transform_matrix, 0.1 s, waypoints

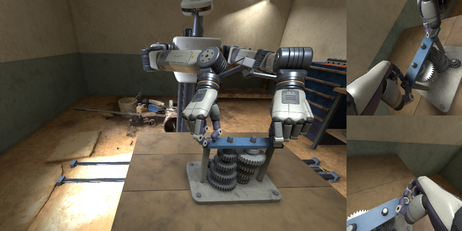R 805 -87 157, 26 25 -93, 68 -74 0, 1, tips 24 37 104, 19 61 108, 7 45 63, -10 41 57, -22 41 52. L 804 91 155, 7 12 -99, -87 50 0, 9, tips 25 -29 107, 18 -61 109, 7 -45 62, -10 -42 56, -22 -42 51. Base. Camera 1124 -206 386, -90 6 -43, 5 100 3
right matrix: 0.687 0.677 0.264 0.805 0.631 -0.736 0.246 -0.087 0.361 -0.002 -0.933 0.157; gripper: 0.001; thumb: 0.024 0.037 0.104; index: 0.019 0.061 0.108; middle: 0.007 0.045 0.063; ring: -0.010 0.041 0.057; little: -0.022 0.041 0.052
left matrix: -0.495 -0.866 0.069 0.804 -0.858 0.500 0.115 0.091 -0.134 -0.002 -0.991 0.155; gripper: 0.009; thumb: 0.025 -0.029 0.107; index: 0.018 -0.061 0.109; middle: 0.007 -0.045 0.062; ring: -0.010 -0.042 0.056; little: -0.022 -0.042 0.051
base: 0.000 0.000 0.000

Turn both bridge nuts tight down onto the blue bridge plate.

right matrix: 0.526 0.831 0.182 0.802 0.785 -0.556 0.274 -0.089 0.328 -0.001 -0.945 0.154; gripper: 0.015; thumb: 0.018 0.025 0.107; index: 0.017 0.068 0.108; middle: 0.007 0.044 0.068; ring: -0.010 0.041 0.059; little: -0.021 0.039 0.054
left matrix: -0.348 -0.937 0.017 0.803 -0.937 0.348 0.038 0.089 -0.041 -0.003 -0.999 0.155; gripper: 0.016; thumb: 0.022 -0.025 0.107; index: 0.017 -0.068 0.109; middle: 0.007 -0.045 0.065; ring: -0.010 -0.042 0.057; little: -0.022 -0.042 0.053
